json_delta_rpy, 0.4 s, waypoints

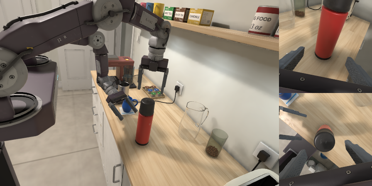R 546 -24 330, 0 0 -100, 82 -57 0, 96. L 491 85 120, 39 -79 -47, -90 -44 0, 104. Camera 214 -605 647, 38 80 -46, 92 -38 11

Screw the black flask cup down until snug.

{"done": true}
